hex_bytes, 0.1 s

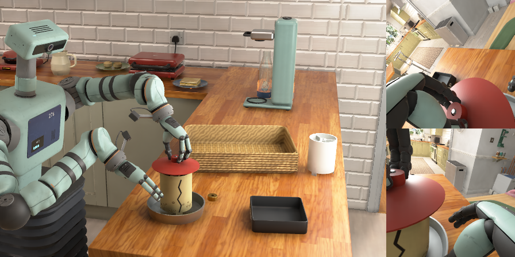R -112 651 1348, 50 80 34, 56 0 -83, 71, tips 13 -2 105, 18 82 106, 4 82 105. L -44 571 1393, 0 100 0, -86 0 52, 20, tips 13 -20 104, 21 -52 106, 5 -54 105. Base. Camera 743, 0 33 94, 100 -1 0

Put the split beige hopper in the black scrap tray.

8008008008008008001C98008008008008008008008008007FC80976C800800800EE0800800800800800800800800800800800800
